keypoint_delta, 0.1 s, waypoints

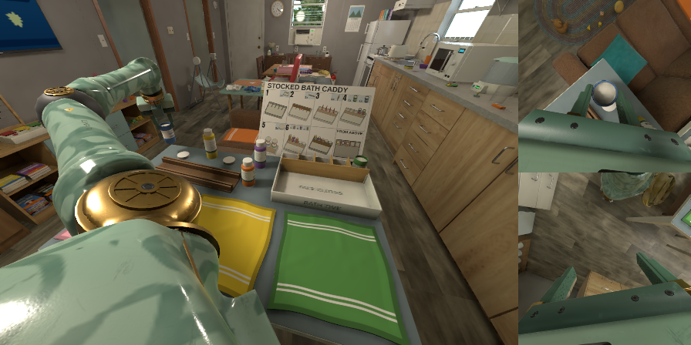R 398 194 -199, 0 100 0, -47 0 88, 110. L -376 299 694, -12 94 33, 92 -1 38, 42. Base. Head 62 38. Camera 433, 0 61 79, 100 0 0

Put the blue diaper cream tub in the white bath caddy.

R500501500500500499500499499 L530459459493500496514500512 B500500500 E496500
